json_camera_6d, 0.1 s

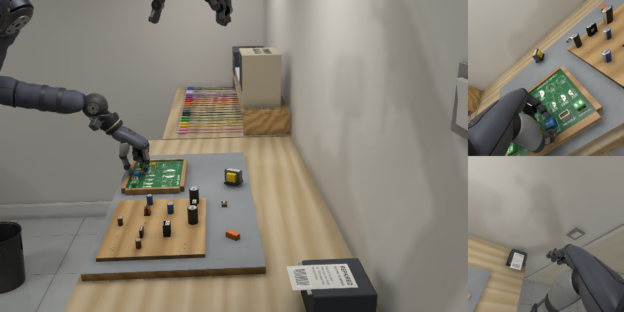R -70 -220 786, 2 94 34, 96 8 -26, 96, tips 15 -12 123, 21 106 124, 4 106 125, -13 107 122, -28 104 102. L -285 44 1474, 2 94 33, -100 4 -4, 11, tips 15 -29 124, 17 -64 126, 7 -44 64, -10 -43 57, -22 -42 51. Camera 585, -2 -94 -34
{"right": {"position": [-0.070, -0.220, 0.786], "rotation": [0.268, -0.329, 0.905, 0.963, 0.076, -0.258], "gripper": 0.096, "thumb": [0.015, -0.012, 0.123], "index": [0.021, 0.106, 0.124], "middle": [0.004, 0.106, 0.125], "ring": [-0.013, 0.107, 0.122], "little": [-0.028, 0.104, 0.102]}, "left": {"position": [-0.285, 0.044, 1.474], "rotation": [0.048, 0.333, -0.942, -0.999, 0.035, -0.038], "gripper": 0.011, "thumb": [0.015, -0.029, 0.124], "index": [0.017, -0.064, 0.126], "middle": [0.007, -0.044, 0.064], "ring": [-0.010, -0.043, 0.057], "little": [-0.022, -0.042, 0.051]}}

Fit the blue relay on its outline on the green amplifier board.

{"right": {"position": [-0.071, -0.220, 0.786], "rotation": [0.268, -0.329, 0.906, 0.963, 0.075, -0.258], "gripper": 0.096, "thumb": [0.015, -0.012, 0.123], "index": [0.021, 0.106, 0.124], "middle": [0.004, 0.106, 0.125], "ring": [-0.013, 0.107, 0.122], "little": [-0.028, 0.104, 0.102]}, "left": {"position": [-0.281, 0.034, 1.472], "rotation": [0.049, 0.335, -0.941, -0.999, 0.034, -0.040], "gripper": 0.011, "thumb": [0.015, -0.028, 0.124], "index": [0.016, -0.065, 0.126], "middle": [0.007, -0.043, 0.068], "ring": [-0.010, -0.041, 0.060], "little": [-0.022, -0.042, 0.053]}}
